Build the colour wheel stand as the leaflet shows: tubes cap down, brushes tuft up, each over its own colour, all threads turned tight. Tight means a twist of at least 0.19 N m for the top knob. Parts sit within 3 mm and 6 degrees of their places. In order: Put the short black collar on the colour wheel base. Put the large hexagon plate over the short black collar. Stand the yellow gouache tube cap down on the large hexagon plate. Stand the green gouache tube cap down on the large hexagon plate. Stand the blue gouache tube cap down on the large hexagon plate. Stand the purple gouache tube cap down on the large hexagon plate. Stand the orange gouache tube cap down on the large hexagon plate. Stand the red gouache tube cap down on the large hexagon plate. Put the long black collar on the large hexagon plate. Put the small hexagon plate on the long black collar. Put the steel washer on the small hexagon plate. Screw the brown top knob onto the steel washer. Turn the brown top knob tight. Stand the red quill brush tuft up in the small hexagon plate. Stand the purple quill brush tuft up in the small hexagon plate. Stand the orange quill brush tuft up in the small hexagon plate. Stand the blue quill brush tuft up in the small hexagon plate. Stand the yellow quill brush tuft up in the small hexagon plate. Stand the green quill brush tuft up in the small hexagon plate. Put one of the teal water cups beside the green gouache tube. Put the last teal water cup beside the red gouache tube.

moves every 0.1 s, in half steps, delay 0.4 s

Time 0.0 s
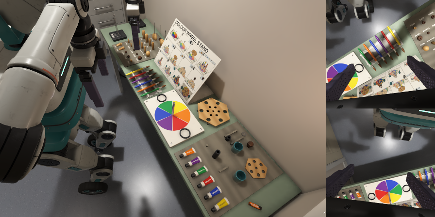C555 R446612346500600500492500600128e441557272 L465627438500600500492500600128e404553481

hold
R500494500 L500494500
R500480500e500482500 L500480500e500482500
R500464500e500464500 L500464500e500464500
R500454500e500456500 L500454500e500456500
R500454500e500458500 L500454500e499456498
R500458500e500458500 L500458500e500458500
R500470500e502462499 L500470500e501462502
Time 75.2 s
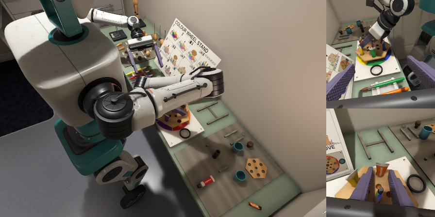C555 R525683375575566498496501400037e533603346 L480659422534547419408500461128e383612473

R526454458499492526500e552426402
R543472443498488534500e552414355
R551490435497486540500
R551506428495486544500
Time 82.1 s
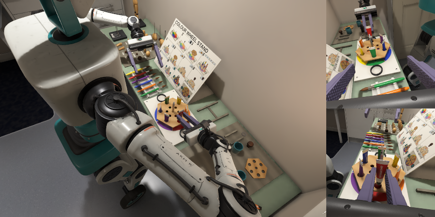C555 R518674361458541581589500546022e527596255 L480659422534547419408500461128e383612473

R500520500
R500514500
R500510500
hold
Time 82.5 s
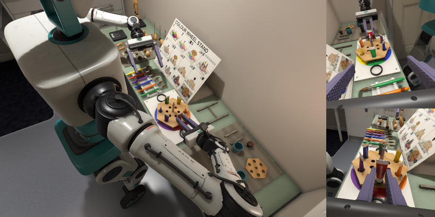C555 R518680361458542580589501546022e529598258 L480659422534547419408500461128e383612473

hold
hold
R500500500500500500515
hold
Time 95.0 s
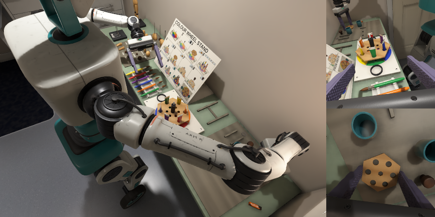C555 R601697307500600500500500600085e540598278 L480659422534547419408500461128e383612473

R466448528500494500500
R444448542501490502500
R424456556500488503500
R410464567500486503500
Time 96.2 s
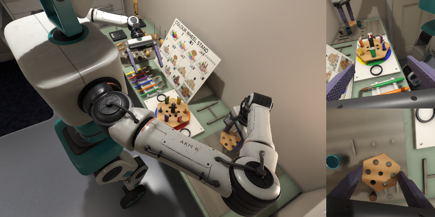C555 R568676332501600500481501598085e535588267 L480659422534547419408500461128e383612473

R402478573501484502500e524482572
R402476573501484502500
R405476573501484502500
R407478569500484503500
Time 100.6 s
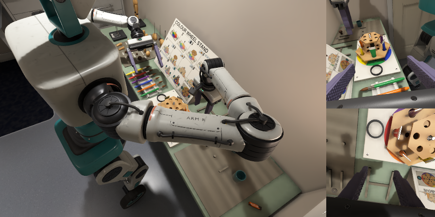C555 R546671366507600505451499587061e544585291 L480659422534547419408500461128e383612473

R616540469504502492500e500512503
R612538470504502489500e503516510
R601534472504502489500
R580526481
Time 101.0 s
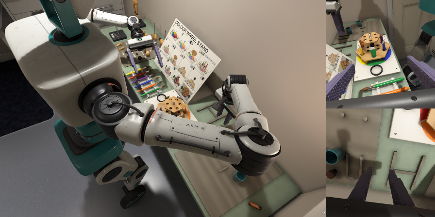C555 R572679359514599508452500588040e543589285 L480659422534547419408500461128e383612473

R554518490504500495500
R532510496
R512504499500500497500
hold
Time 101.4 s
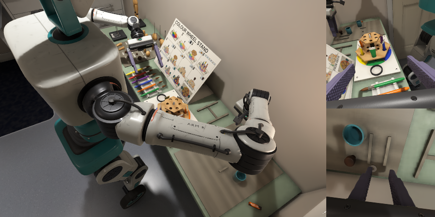C555 R593687352519598510453500588040e543592286 L480659422534547419408500461128e383612473

hold
hold
R500508500
R500520500
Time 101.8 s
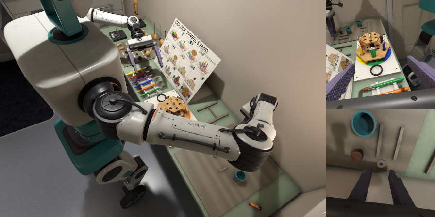C555 R601689350521597511453500588040e543595289 L480659422534547419408500461128e383612473

R500530500
R502532499
R502524499
R500514500500500500472
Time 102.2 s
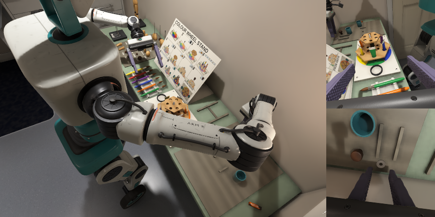C555 R601690350521597511453500588040e543595289 L480659422534547419408500461128e383612473

hold
R498502501
hold
hold
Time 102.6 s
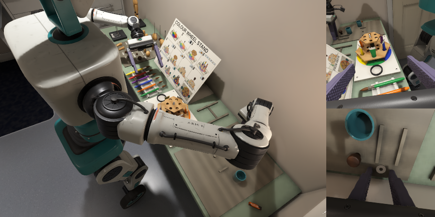C555 R601696350521597511453500588040e544598291 L480659422534547419408500461128e383612473

R500500500
R500498500
R500490500
R498478501
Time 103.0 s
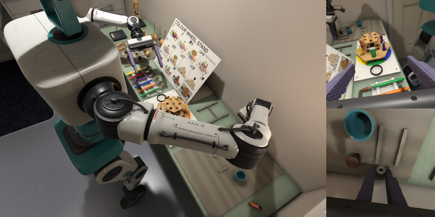C555 R601697350521597511453500588023e544598291 L480659422534547419408500461128e383612473

R490464503500502500500
R475454506500506500500
R450450512500510500500
R424452521498512501500
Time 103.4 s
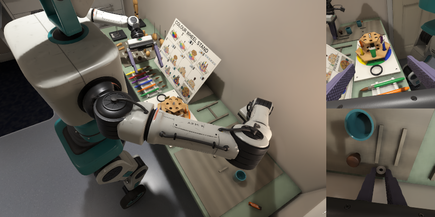C555 R601695350521597511453500588022e544598290 L480659422534547419408500461128e383612473

R400460529498516501500
R385466533500520503500
R381466534500520503500e502480506 Le498500501
R379466535500520503500e505478521
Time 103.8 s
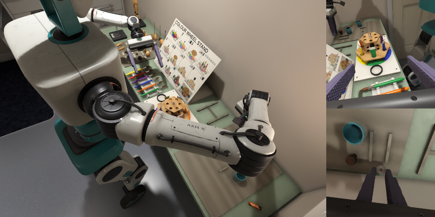C555 R595687352522597511457500590022e543593286 L480659422534547419408500461128e383612473

R376466534498520501500
R378466533498520501500
R378468533500520503500
R377468536500520503500
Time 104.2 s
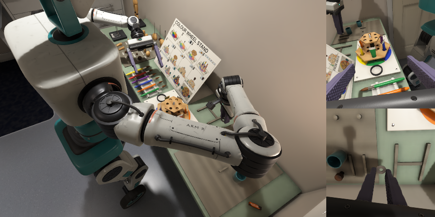C555 R568677360524597507472500596022e542589284 L480659422534547419408500461128e383612473

R379468535500520503500
R383468534498520501500e503480595
R399478528500518500500
R419490522501514502500
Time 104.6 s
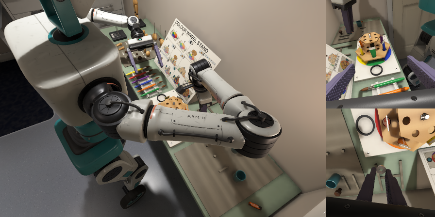C555 R541669367525597503487500599022e544586293 L480659422534547419408500461128e383612473

R449500515500508503500
R473506507500504503500
R488504504
hold
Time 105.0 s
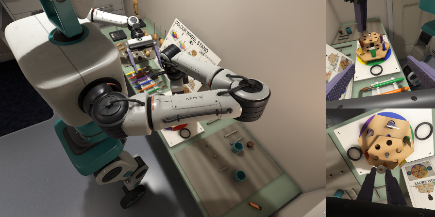C555 R518663374525597500501500600022e545582313 L480659422534547419408500461128e383612473

R500500500500500500500
hold
hold
R500504500
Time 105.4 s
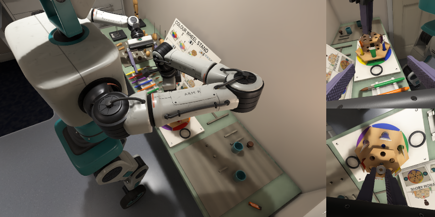C555 R512664376524597499504500600022e544583320 L480659422534547419408500461128e383612473

R501508502
R501514502
R500518500
R500520500
R500520500
R500514500
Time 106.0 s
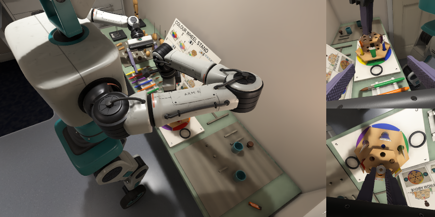C555 R512665376524597499504500600022e544584320 L480659422534547419408500461128e383612473

R500508500
R500504500
hold
hold
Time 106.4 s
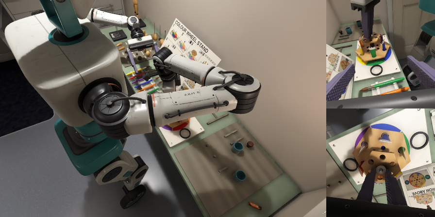C555 R512669376524597499504500600022e544586321 L480659422534547419408500461128e383612473

R500500500500500500517
hold
hold
hold
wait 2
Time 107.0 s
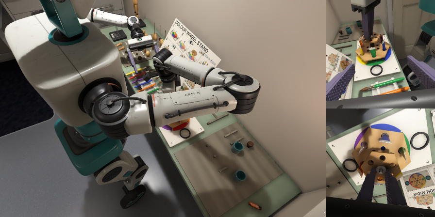C555 R512670376524597499504500600022e544587321 L480659422534547419408500461128e383612473

R500498500
R500490500
R502480499
R511470494
R524466489501498502500
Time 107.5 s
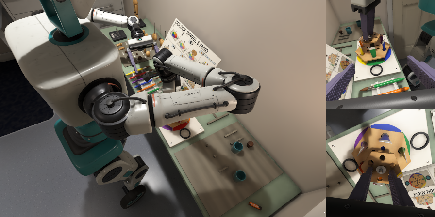C555 R512670376524597499504500600039e544587321 L480659422534547419408500461128e383612473

R548478477501496504500
R574494465499494506506
R594512455499492508500e499502398
R608524450499490508500
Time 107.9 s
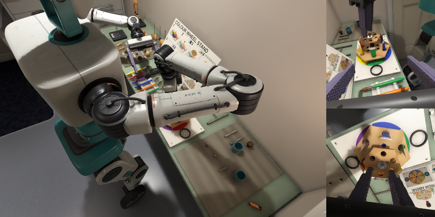C555 R514665375524597499504500600039e544584319 L480659422534547419408500461128e383612473

R612528447500490507500
R614530446500490507500
R614530446499490508500
R614528446499490508500
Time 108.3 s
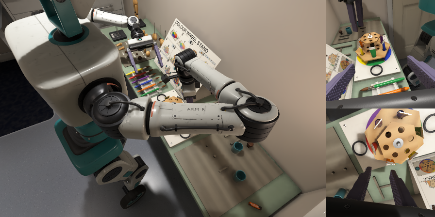C555 R531665367518598500498500600045e545583301 L480659422534547419408500461128e383612473

R614528446498490507500e492508476
R614528446499490506500e497504492
R614528446499490506500
R612528447498490507500
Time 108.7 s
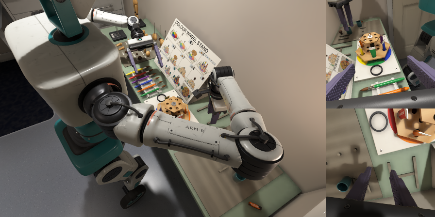C555 R557672355511599501491500600045e542587282 L480659422534547419408500461128e383612473

R604526453498490507500
R591524458499492506500
R565516470500494503500
R541510482
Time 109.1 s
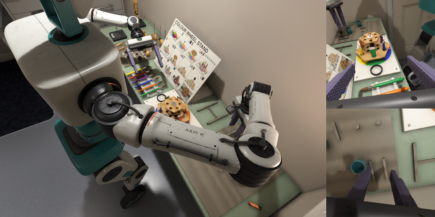C555 R582678342505600501484500599045e541589279 L480659422534547419408500461128e383612473

R521504495499498498500
hold
hold
hold
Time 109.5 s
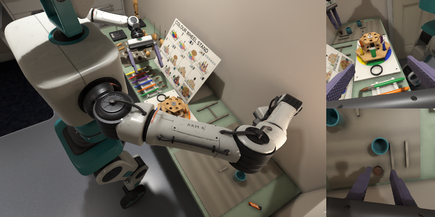C555 R599682334499600501479499598045e543593287 L480659422534547419408500461128e383612473

R500514500
R500528500
R500542500
R499546498
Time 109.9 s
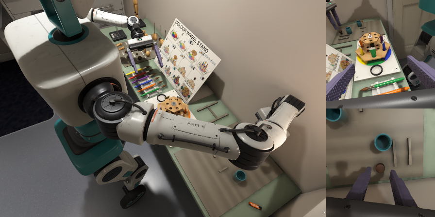C555 R601683333500600500478500598045e544594289 L480659422534547419408500461128e383612473

R498536501
R498520501500500500468
R500508500
hold
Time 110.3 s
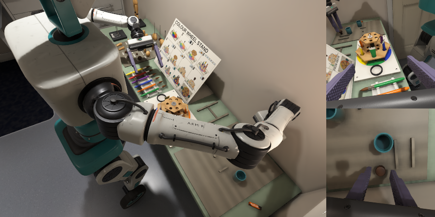C555 R601690333500600500478500598045e544597290 L480659422534547419408500461128e383612473

hold
hold
hold
R500498500
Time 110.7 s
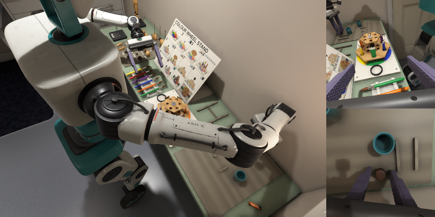C555 R600694333500600500478500598044e544599292 L480659422534547419408500461128e383612473

R500490500
R500480500500498500500
R492466503500496500500
R480454510500492500500
R457452519500480500500
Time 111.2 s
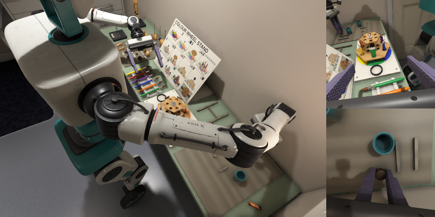C555 R600693333500600500478500598025e544599292 L480659422534547419408500461128e383612473

R435456530500468500500e495466469
R413462540500460503500e493470470
R398468548500454503500
R392470550500450503500
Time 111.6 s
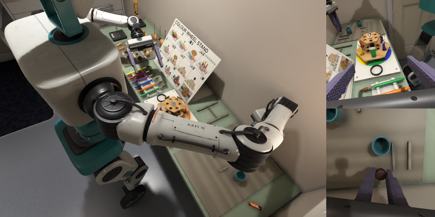C555 R597685335501600500473500596025e543595288 L480659422534547419408500461128e383612473

R392468550500448503500
R391470551500448503500
R392470552500448503500
R392470552501448502500
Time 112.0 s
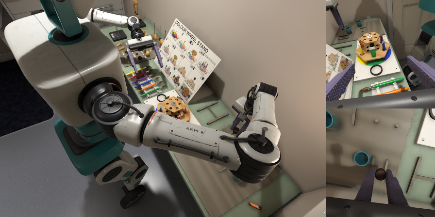C555 R578677344501600500444500583025e542590281 L480659422534547419408500461128e383612473

R391470551501450502500e509480536
R391470551498450501500
R392470552498448501500
R392470552500448503500
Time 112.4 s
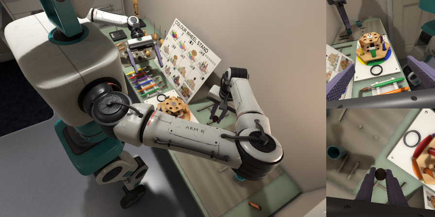C555 R554670355500600500416500555025e542587282 L480659422534547419408500461128e383612473

R397472549501452502500
R411482541501460502500
R429492532500468503500
R455500521500478503500
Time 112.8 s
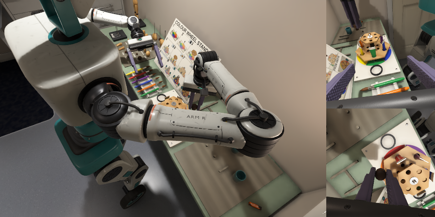C555 R530663367501600500402501518025e544584292 L480659422534547419408500461128e383612473

R478506511501488502500
R491506504
hold
hold
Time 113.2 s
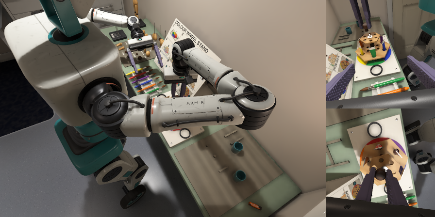C555 R512660375500600499401500490025e545582307 L480659422534547419408500461128e383612473

hold
R502504499
R502510499e500496500
R502518499
R500520500
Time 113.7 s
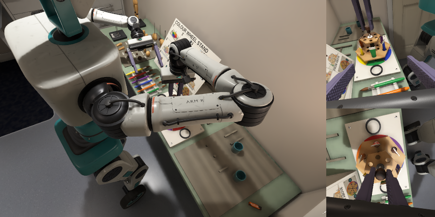C555 R510661376500600500401500486025e545582310 L480659422534547419408500461128e383612473

R500518500
R500512500
hold
R500502500
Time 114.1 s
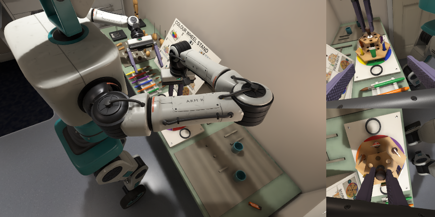C555 R511664376499600500401499487025e545582310 L480659422534547419408500461128e383612473

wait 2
R500502500500544500500
R500502500499590498500
R500502500499606498500
R500502500500606500500e500498500
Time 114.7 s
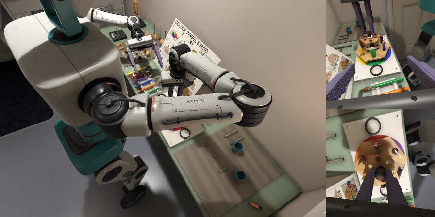C555 R511666376499600500401499487025e545583310 L480659422534547419408500461128e383612473

R500502500500606500500
R500502500500606500500
R502502499500606500500
R502502499500606500500e500500497
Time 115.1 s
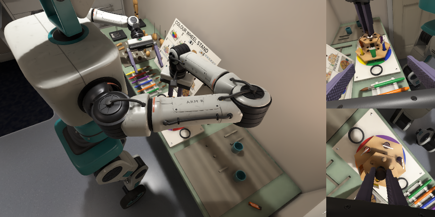C555 R510666376500600500412500547025e545584310 L480659422534547419408500461128e383612473

R502502499500606500500
R502502499500606500500
R502502499500606500500
R502502499498604501500e500498500
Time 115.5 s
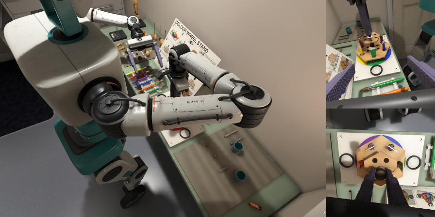C555 R510666376500600500464500593025e545584310 L480659422534547419408500461128e383612473

R502502499498604501500
R502502499500606500500
R500500497500606500500
R500500497498606501500e500498500
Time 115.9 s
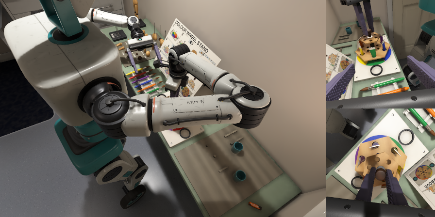C555 R510666376500600500551500586025e545585310 L480659422534547419408500461128e383612473

R500500497498606501500
R500500497498604501500
R500500497498604501500
R500500497498606501500e500498500
